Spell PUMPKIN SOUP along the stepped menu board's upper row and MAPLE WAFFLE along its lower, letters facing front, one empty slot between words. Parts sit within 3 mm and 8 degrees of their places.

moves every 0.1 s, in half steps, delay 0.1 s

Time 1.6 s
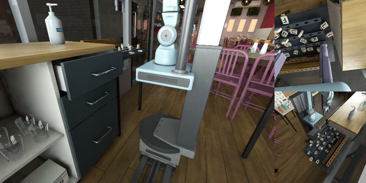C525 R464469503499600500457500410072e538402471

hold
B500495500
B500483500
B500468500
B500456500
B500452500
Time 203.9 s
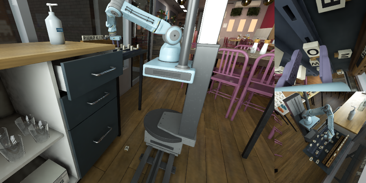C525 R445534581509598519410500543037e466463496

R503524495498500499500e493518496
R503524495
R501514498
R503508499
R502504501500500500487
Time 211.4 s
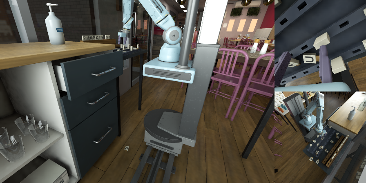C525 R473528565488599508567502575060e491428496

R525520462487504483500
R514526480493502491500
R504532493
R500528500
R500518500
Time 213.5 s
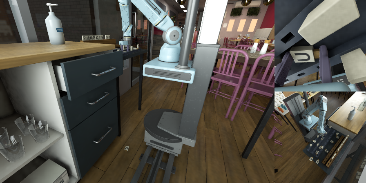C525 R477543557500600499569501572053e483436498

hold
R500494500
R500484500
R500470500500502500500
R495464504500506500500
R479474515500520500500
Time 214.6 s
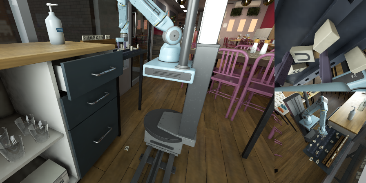C525 R470538563500600499585500552053e481438498

R500506500
R502504501502500501510
R500502500502500501506
R500500500500500500500
R500500500
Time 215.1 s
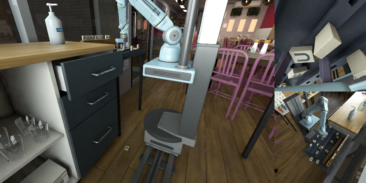C525 R470539563500600500586500552059e481439498

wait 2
R500494500
R500484500
R502464501500498500500
R500446500500494500500
R494432499499480497500
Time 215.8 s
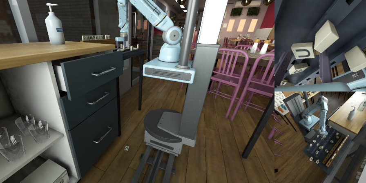C525 R470533563500600500585500553059e484435496

R486428496497460493477e524474484
R480432495497436489500
R472446492497416486500
R467472492497406486500
R467502492497406486500
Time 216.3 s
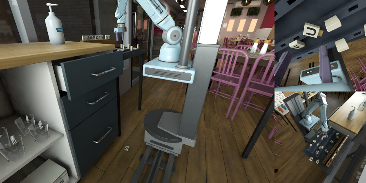C525 R464516562509600500543497590059e489430494

R467534492495406485500
R469560493497412486500
R474566496497430489500
R483556497498452492500
R491540499499474497500
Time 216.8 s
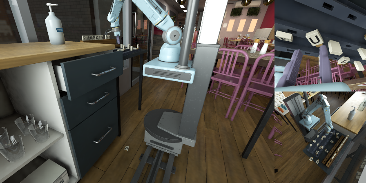C525 R457528560519598507467500594036e482437496

R497526498500490500500
R501516498
R500512500
hold
hold
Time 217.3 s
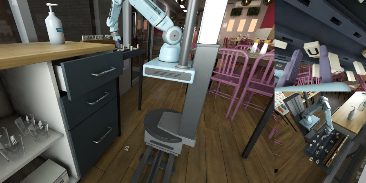C525 R456534560519598508459500591036e480439496

hold
R501512498
R501524498498502499500
R501524498
R501516498
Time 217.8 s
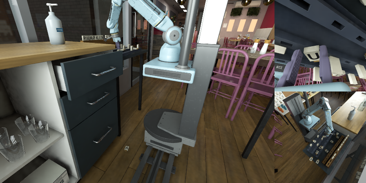C525 R456538560519598507460501592036e479441497

R502508497
R501502498500498500488
R501500498
R499500497500500500500
hold
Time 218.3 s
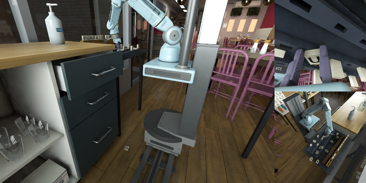C525 R456539559519598507460501591031e479441497

R500500500
hold
R500500500500500500490
hold
R500492500
R500480500
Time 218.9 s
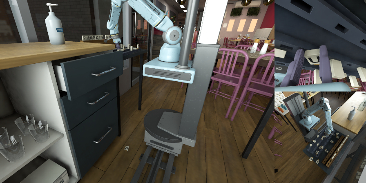C525 R456538559519598507460501592031e479441497

R500460500
R499446502
R497450512500504507500
R491462527501506514500
R479468558500512531500
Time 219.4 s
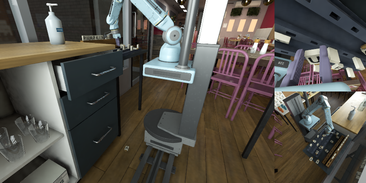C525 R456527561516598507461499592031e484435497

R468466588502520548500
R462462610502524559500
R457458619500524566500
R455456625502526567500e543494596
R456452628502528567500e542502593
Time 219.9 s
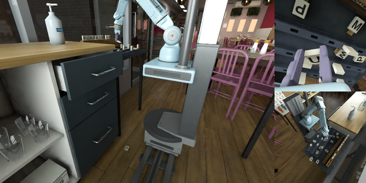C525 R446517588469594510485485598031e495430520

R458452624501526568500e541510595
R462450626501526568500e539518594
R462450626502528567500
R461448628503528569500
R465450624502526567500
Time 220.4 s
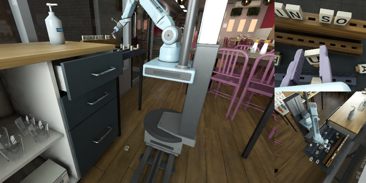C525 R433502625420554527524487596031e504437545

R470454617501524561500
R476476591502520548500
R483502560502514532500
R486528531501506517500
R489548514
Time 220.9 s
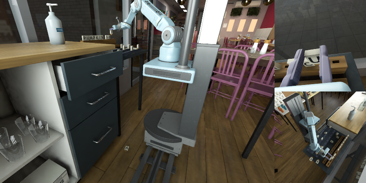C525 R428497646411522541541498591031e505451560

R492542505
R495526501
hold
hold
hold
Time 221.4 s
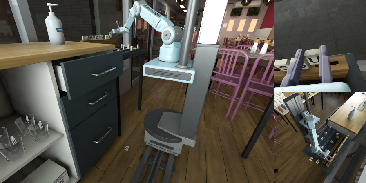C525 R426505647411521541541498591031e504455562

R500502500
R500504500
R499508497
R499510497
R498512499
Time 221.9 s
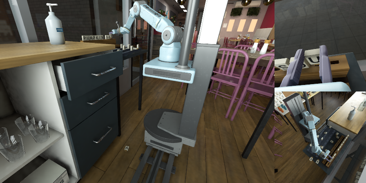C525 R426506647411521541541498591031e504455562

R500510500
R500506500
R500506500
R500504500500500500510
R500502500500500500506
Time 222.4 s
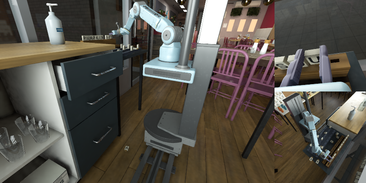C525 R426508647411521541541498591033e503456562

hold
hold
hold
hold
R503494499
R504488498
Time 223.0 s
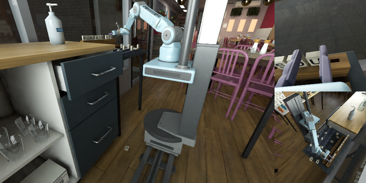C525 R426508647411521541541498591037e503456562

R505486491496504502500
R505490484489508507500
R505500468473516514500
R504512454457526521500
R502520443447536522500
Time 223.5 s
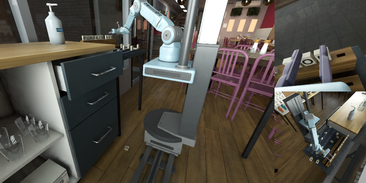C525 R428507640414521548551520583037e504449557

R505526438440540522500
R507528434438542521500
R507528434439542517500
R506528431438544514500
R508528432439546512500
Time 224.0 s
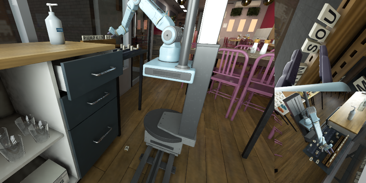C525 R430514622432539562567568531037e501438543

R506530431440548511500
R506530431441550509500
R507530430442552507500
R507530430443552506500
R506528427443554506500
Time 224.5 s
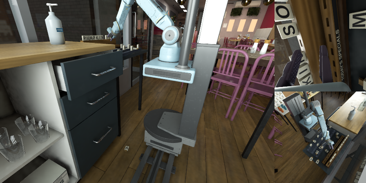C525 R432523603457569558557571458037e493434525

R507526430445556507500
R506528427445558507500
R506528427448560506500
R506526427450562505500e465526446
R504526428452564506500
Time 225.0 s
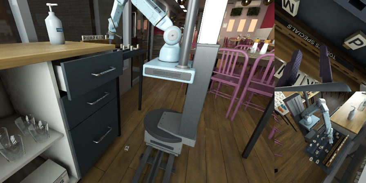C525 R434530582477591534512537408037e483438508

R503524429454564507500
R503524432456564507500
R502520443465554507500
R501516459475542506500
R502514478486524503500
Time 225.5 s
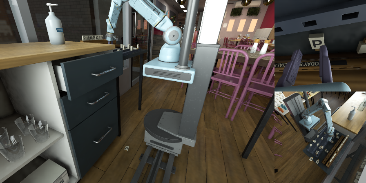C525 R434536565481598510457501410037e480440502

R502516489495510501500
R501514498
R500512500
hold
R500502500
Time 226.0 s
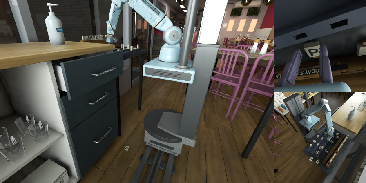C525 R434539564481598509455499411037e479442503

hold
hold
R499514502503500499500
R501526503
R501524503
R502514504
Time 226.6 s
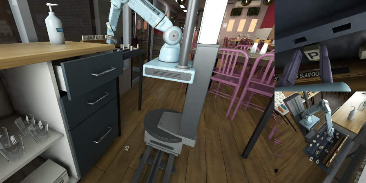C525 R434543564481598510455501411037e478444503

hold
R500504500500500500487
R501502503
hold
hold
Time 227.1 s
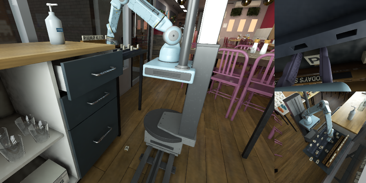C525 R434544565481598510455501411037e477444504

hold
hold
hold
hold
hold
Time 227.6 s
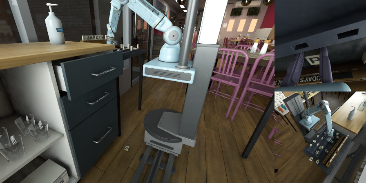C525 R434544565481598510455501411031e477444504

R500494500500500500490
R500486500503500499500e500498488
R500474507504496498500e501494487
R501464514509488496500
R501454538520472493500
R501448557531456488500
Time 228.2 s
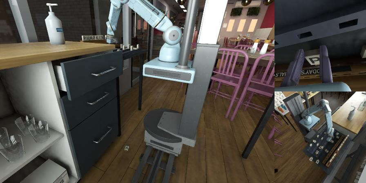C525 R434536569483597517466510407031e479442502

R504438575540446484500
R503428584548440482500
R500424586551438484500
R498424585551440484500
R500422586553440485500
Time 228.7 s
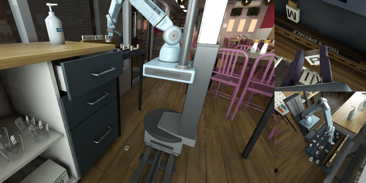C525 R435519589481587545517548414031e484436505

R496424584555440486500
R498426585556442485500
R497432582556444485500
R497448580553446485500
R495464574550448486500
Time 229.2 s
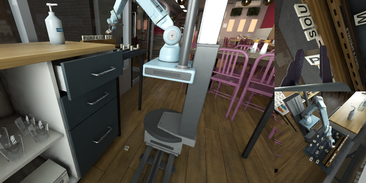C525 R434499612461562569562573470031e495429518

R494478576553448485500
R495488574553450485500
R497496575554448484500e549526604
R497498575555448482500e548536606
R498496578558446481500e543546600
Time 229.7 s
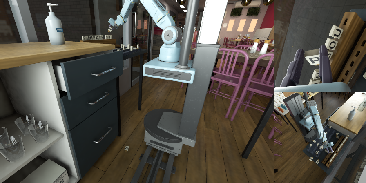C525 R433494633435534568572558539031e507434544

R495498574555448479500
R500500574554450476500
R500502570551454477500
R499512553538464483500
R497526536525478489500
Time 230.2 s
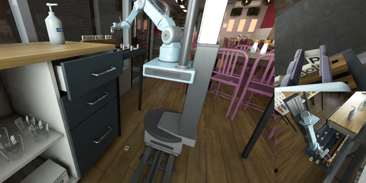C525 R432494653413521544547508588031e514450565

R496538523515488495500
R493548512
R492542505501500498500
R495528501
hold
